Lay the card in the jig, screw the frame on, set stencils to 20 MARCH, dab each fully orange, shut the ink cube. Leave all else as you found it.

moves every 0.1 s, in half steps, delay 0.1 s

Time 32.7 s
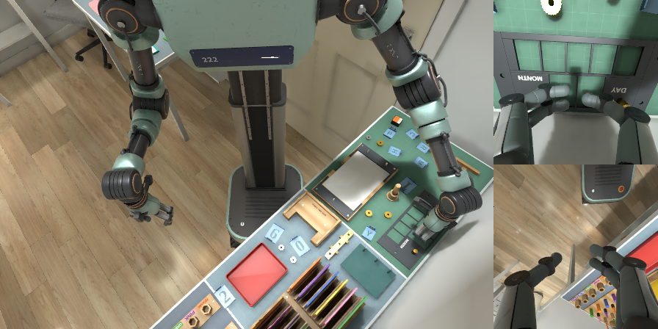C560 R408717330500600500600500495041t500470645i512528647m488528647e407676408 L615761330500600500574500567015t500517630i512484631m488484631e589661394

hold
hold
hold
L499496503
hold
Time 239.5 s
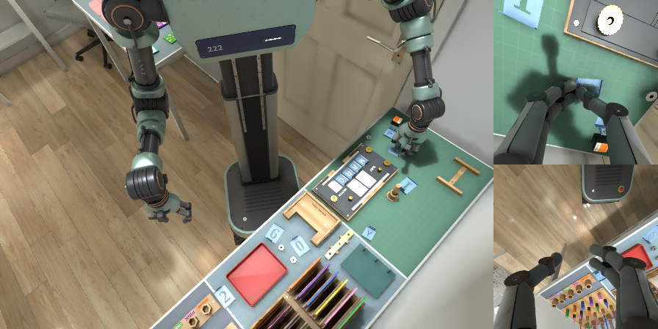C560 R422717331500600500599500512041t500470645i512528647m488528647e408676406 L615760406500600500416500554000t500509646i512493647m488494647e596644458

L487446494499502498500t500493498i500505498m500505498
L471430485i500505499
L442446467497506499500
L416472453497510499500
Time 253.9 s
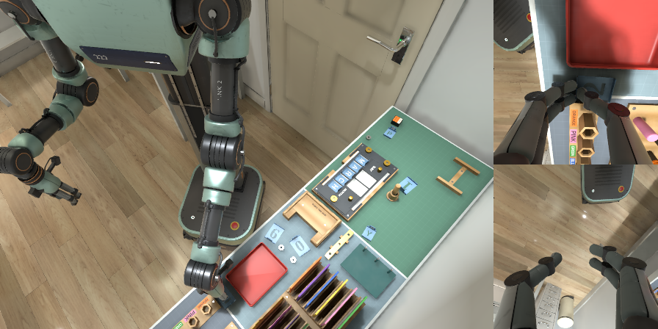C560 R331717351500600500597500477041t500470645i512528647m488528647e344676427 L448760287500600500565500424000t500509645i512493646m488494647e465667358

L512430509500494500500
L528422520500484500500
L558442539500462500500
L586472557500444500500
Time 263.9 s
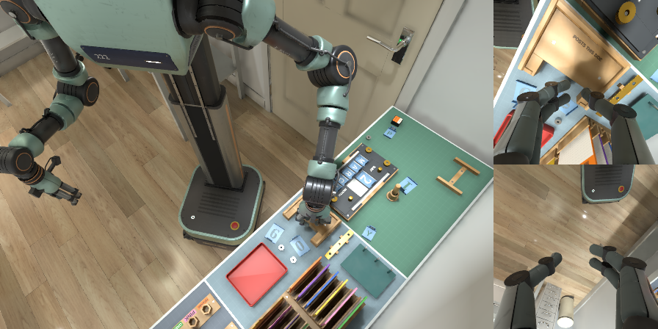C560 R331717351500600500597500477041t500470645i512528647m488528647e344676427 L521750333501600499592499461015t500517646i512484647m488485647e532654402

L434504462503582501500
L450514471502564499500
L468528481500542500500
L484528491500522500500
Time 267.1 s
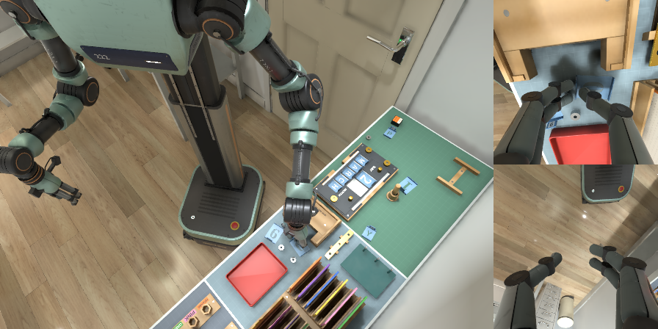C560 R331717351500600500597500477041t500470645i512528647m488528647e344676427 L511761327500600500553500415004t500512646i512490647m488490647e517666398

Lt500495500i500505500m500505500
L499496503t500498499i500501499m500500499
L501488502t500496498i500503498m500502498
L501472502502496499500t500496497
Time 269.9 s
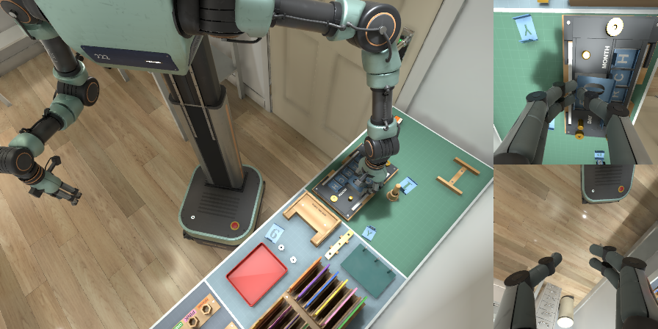C560 R331717351500600500597500477041t500470645i512528647m488528647e344676427 L573749365504600495433506574000t500509646i512494647m488493647e551622403

hold
hold
hold
hold
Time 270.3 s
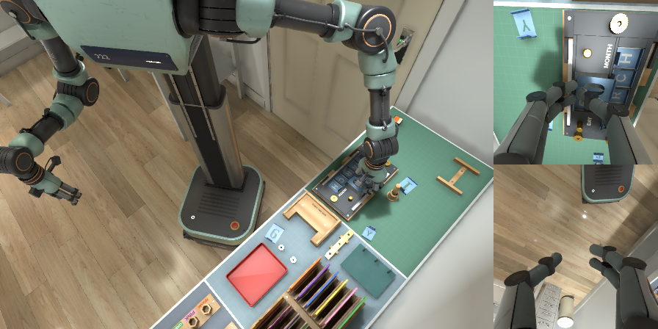C560 R331717351500600500597500477041t500470645i512528647m488528647e344676427 L573749365505600495433507574000t500509646i512494647m488493647e551622403

hold
hold
L498498501
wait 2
L504504501504496511500
L508508497505494521500
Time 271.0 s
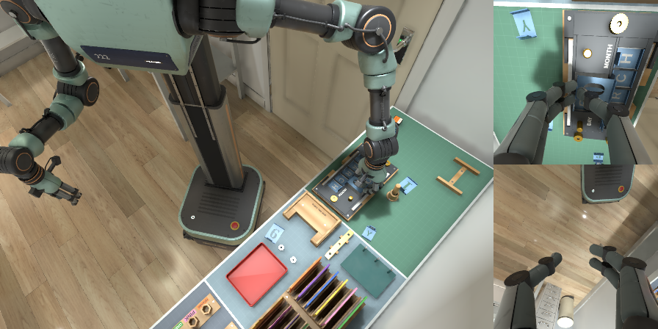C560 R331717351500600500597500477041t500470645i512528647m488528647e344676427 L574750365502600497432504573000t500509646i512494647m488493647e550624404

L504510494504494524500
L503510497505496521500
L499512498503496514500
L498512501
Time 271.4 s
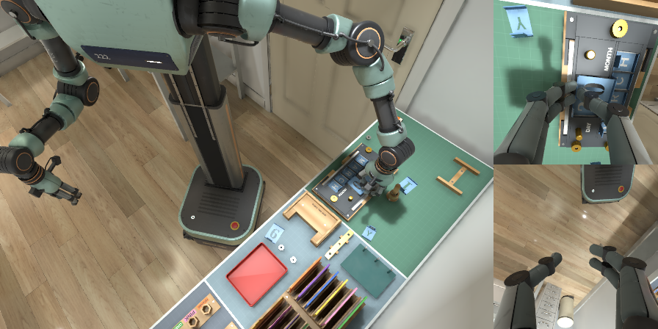C560 R331717351500600500597500477041t500470645i512528647m488528647e344676427 L574753364487599499430491571000t500509646i512494647m488493647e546634402

L499508503
L499506503
L503502501
L506500500
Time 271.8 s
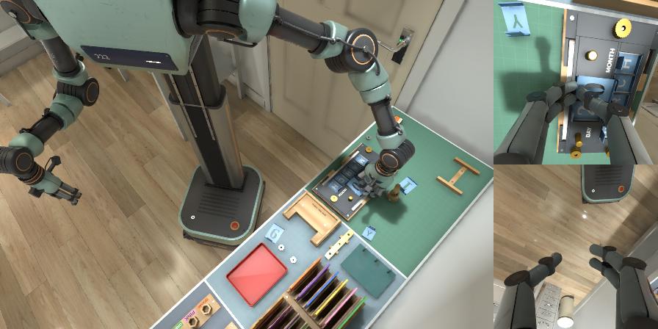C560 R331717351500600500597500477041t500470645i512528647m488528647e344676427 L574755364487599499430491571000t500509646i512494647m488493647e545637402

L504498501501500496500
L501500502499500492500
L497500503497500484500
L492502503495500480500
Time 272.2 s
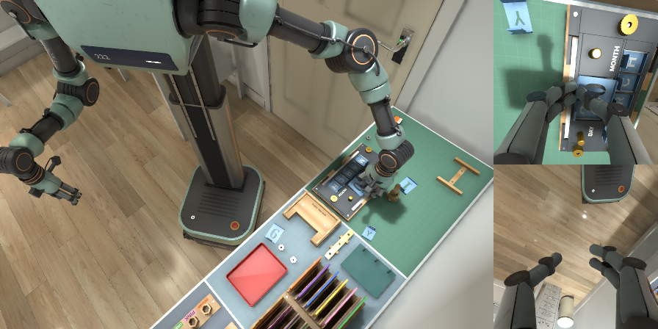C560 R331717351500600500597500477041t500470645i512528647m488528647e344676427 L575755364493600499429496571000t500509646i512494647m488493647e545636403

L492502503493500479500
L492502503492498482500
L492502503494500487500
L494502502495500493500
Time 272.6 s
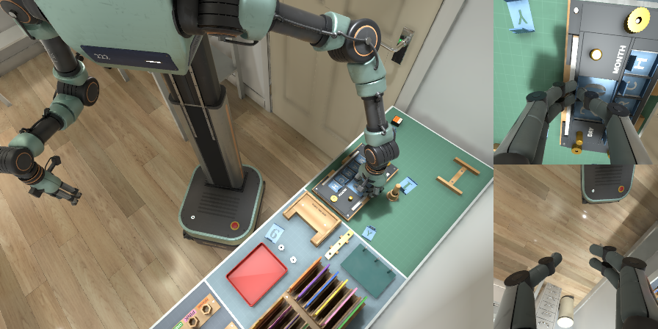C560 R331717351500600500597500477041t500470645i512528647m488528647e344676427 L574756364506600494429509570000t500509646i512494647m488493647e546633407

hold
hold
hold
Lt500498499i500502499m500502499
Lt500501500i500501500m500501500
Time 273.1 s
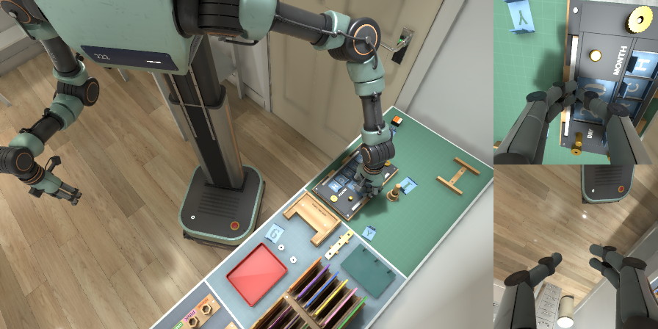C560 R331717351500600500597500477041t500470645i512528647m488528647e344676427 L574756364507600493429510570000t500509646i512494647m488493647e546633407

Lt500502500i500498500m500498500
Lt500503500i500497500m500497500
Lt500503500i500495500m500496500
Lt500507500i500491500m500492500
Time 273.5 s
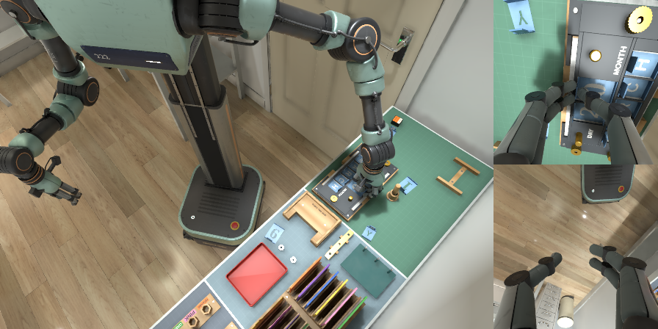C560 R331717351500600500597500477041t500470645i512528647m488528647e344676427 L574756364507600493429510570004t500512646i512491647m488491647e546633407

Lt500505500
hold
Li500498500m500498500
hold
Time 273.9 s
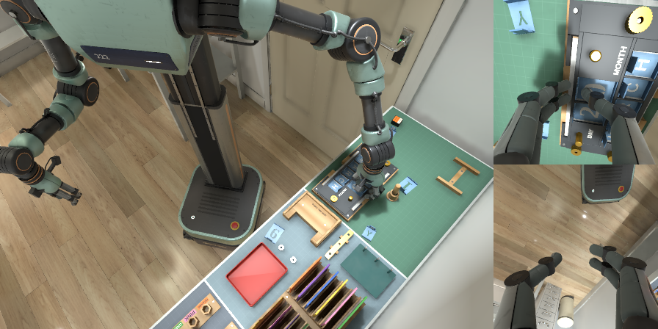C560 R331717351500600500597500477041t500470645i512528647m488528647e344676427 L574756364507600493429510570015t500517646i512484647m488484647e546633407

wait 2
L499482503t500507500i500493500m500492500
L498466501500504500500t500513500i500487500m500487500
L492456494503522501500
L485454488507540502500
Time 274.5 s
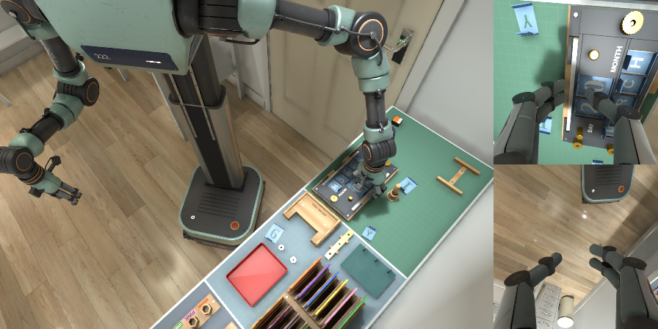C560 R331717351500600500597500477041t500470645i512528647m488528647e344676427 L573751364506600493434509575035t500527646i512474647m488474647e550625404

L485458488507544502500i500497499
L487468492505534502500
L490482497503520503500
L496492499
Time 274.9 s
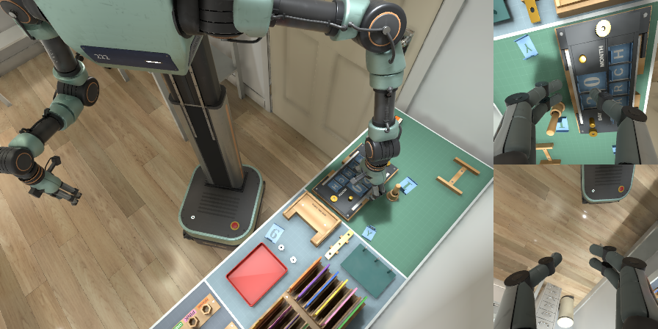C560 R331717351500600500597500477041t500470645i512528647m488528647e344676427 L571744361503600496455505589041t500530646i512472646m488471647e553615396

hold
hold
hold
B502503506
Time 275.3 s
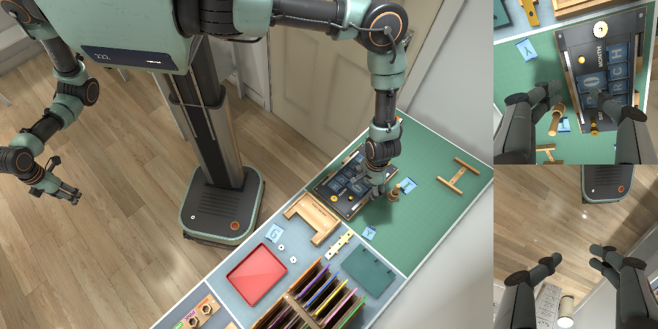C560 R331717351500600500597500477041t500470645i512528647m488528647e344676427 L571744361503600496455505589041t500530646i512472646m488471647e554615396

B506507517
B510512530
B513517541
B517523553
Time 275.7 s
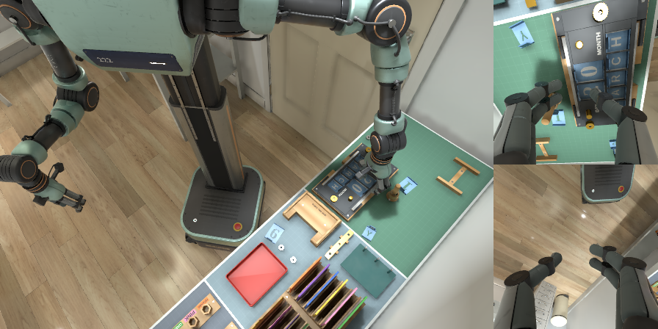C560 R341717339500600500599500485041t500470645i512528647m488528647e348676416 L579744370504600496448505585041t500530646i512472646m488471647e559615402

B520526561
B521528567
B522530572
B523533576
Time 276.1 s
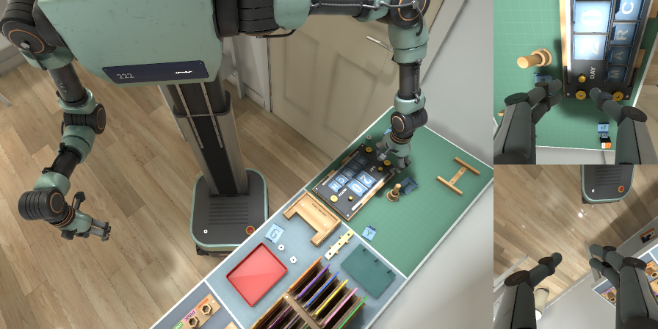C560 R371717313500600500600500505041t500470645i512528647m488528647e362676390 L598744390504600497432505573041t500530646i512472646m488471647e572615419

B523533577
B523533576
B522530572
B521528566
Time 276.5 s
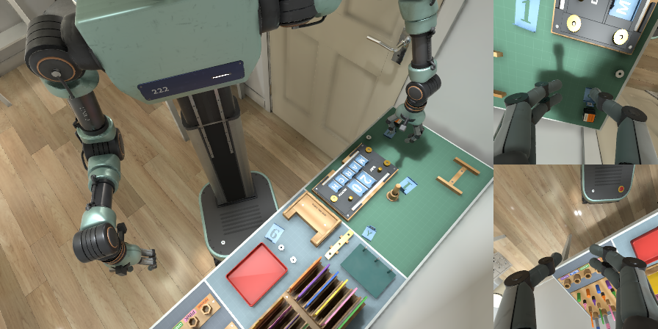C560 R411717292499600500596500528041t500470645i512528647m488528647e384676365 L614744419504600498417504556041t500530646i512472646m488471647e582615441

B518524559
B516521551
B513517540
B510512529
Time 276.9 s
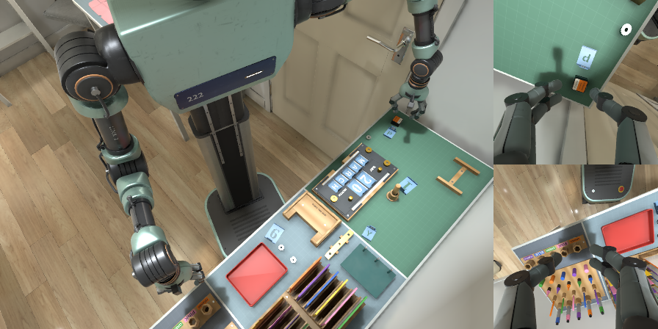C560 R439717284500600500591500542041t500470645i512528647m488528647e402676351 L621744441504600499409505542041t500530646i512472646m488471647e585614457

L498496501502500499500 B505507517
L496496499
hold
hold
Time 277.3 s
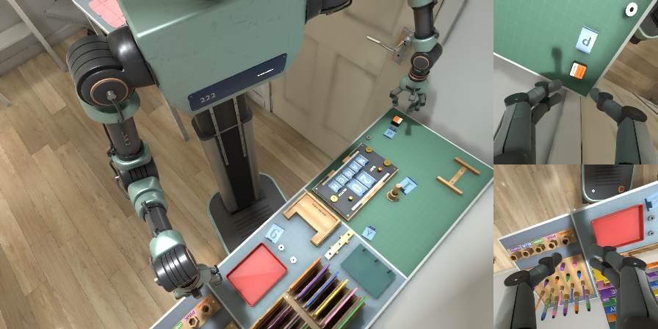C560 R445717283500600500589500545041t500470645i512528647m488528647e405676349 L621744445505600500408504539041t500530646i512472646m488471647e586615460

hold
hold
hold
hold
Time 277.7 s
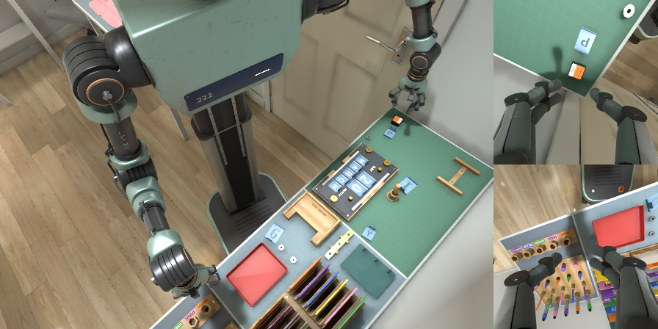C560 R444717283500600500589500545041t500470645i512528647m488528647e405676349 L621744445505600500408504539041t500530646i512472646m488471647e585615460

hold
hold
L495520498501520502500
L496544495502540506500
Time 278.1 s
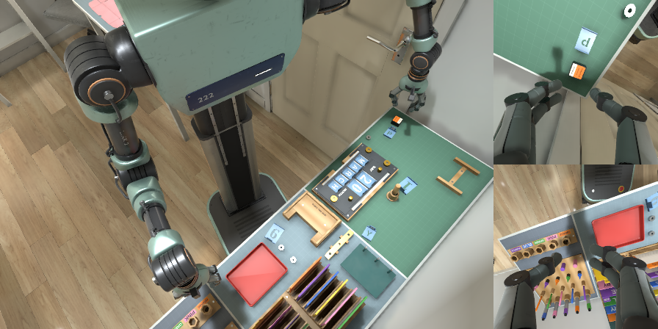C560 R444717282500600500589500545041t500470645i512528647m488528647e405676349 L621746445504600500411504545041t500530646i512472646m488471647e583618462

L494552494502542506500
L494542494501534504500
L494524496501520502500
L497506499501508502500
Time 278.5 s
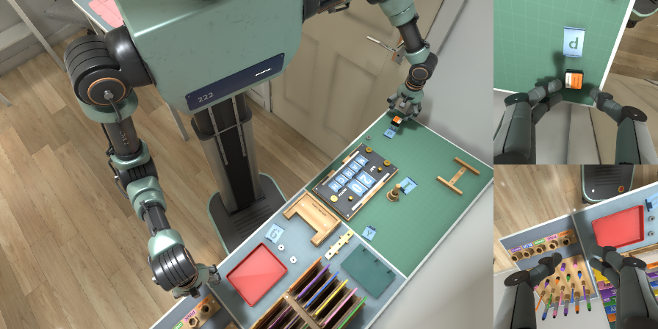C560 R445717283500600500589500545041t500470645i512528647m488528647e405676349 L620755443500600500424500565041t500530646i512472646m488471647e575634462

L498498501
hold
hold
hold
hold
